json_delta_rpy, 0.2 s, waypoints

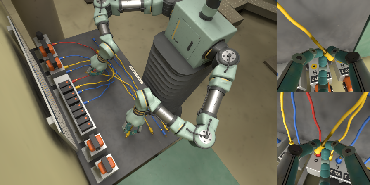R 544 -187 99, 35 -22 -91, 36 93 -8, 9, tips 0 -16 149, 8 7 148, -7 8 147. L 535 216 99, 34 18 -92, -41 91 2, 9, tips 0 17 150, 8 -6 147, -7 -7 148. Base. Camera 732 379 962, -36 -33 -87, -83 53 15

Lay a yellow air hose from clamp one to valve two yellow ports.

{"right": {"position": {"x": 14.0, "y": 70.0, "z": -8.7}, "rotation": {"roll": 0.9, "pitch": 2.8, "yaw": 7.0}, "grip": 0.00, "thumb": {"thumb_x": 0.0, "thumb_y": 11.9, "thumb_z": -5.3}, "index": {"index_x": -2.4, "index_y": -8.1, "index_z": -2.6}, "middle": {"middle_x": 1.4, "middle_y": -6.0, "middle_z": -1.9}}, "left": {"position": {"x": 17.8, "y": 26.8, "z": -8.8}, "rotation": {"roll": -1.2, "pitch": 1.7, "yaw": -8.0}, "grip": 0.00, "thumb": {"thumb_x": 0.0, "thumb_y": -12.0, "thumb_z": -4.8}, "index": {"index_x": -2.2, "index_y": 7.8, "index_z": -2.6}, "middle": {"middle_x": 0.7, "middle_y": 5.5, "middle_z": -1.3}}, "base": {"forward": 0.0, "left": 0.2, "turn_left": 0.0}}
